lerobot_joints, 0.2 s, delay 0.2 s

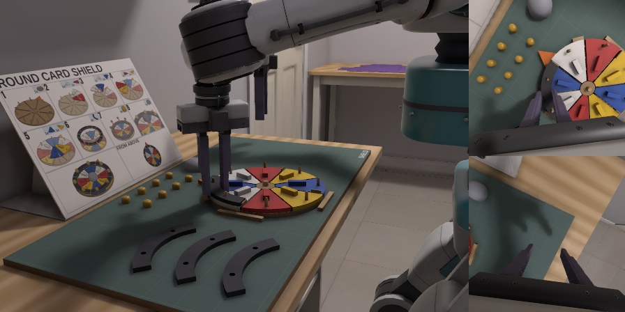R joints 94 43 -107 79 -84 78 19, 539 -291 104, -1 0 -100, 27 -96 0, 71. L joints 73 33 -87 96 -105 85 18, 463 139 43, 0 0 -100, -71 -71 0, 26. Torso joints 309. Base. Camera 66 874 359, 42 -86 -29, -90 -43 -2
{"right_j1.pos": 94.5, "right_j2.pos": 43.4, "right_j3.pos": -106.6, "right_j4.pos": 79.1, "right_j5.pos": -84.0, "right_j6.pos": 77.7, "right_j7.pos": 18.8, "right_grip.pos": 56, "left_j1.pos": 72.8, "left_j2.pos": 33.4, "left_j3.pos": -87.2, "left_j4.pos": 95.6, "left_j5.pos": -104.9, "left_j6.pos": 84.7, "left_j7.pos": 17.6, "left_grip.pos": 20, "t1.pos": 308.8, "forward.pos": 0.0, "left.pos": 0.0, "turn_left.pos": 0.0}

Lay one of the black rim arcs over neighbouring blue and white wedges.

{"right_j1.pos": 94.5, "right_j2.pos": 43.4, "right_j3.pos": -106.6, "right_j4.pos": 79.1, "right_j5.pos": -84.0, "right_j6.pos": 77.7, "right_j7.pos": 18.8, "right_grip.pos": 56, "left_j1.pos": 72.8, "left_j2.pos": 33.5, "left_j3.pos": -87.3, "left_j4.pos": 95.7, "left_j5.pos": -104.9, "left_j6.pos": 84.7, "left_j7.pos": 17.4, "left_grip.pos": 29, "t1.pos": 308.8, "forward.pos": 0.0, "left.pos": 0.0, "turn_left.pos": 0.0}
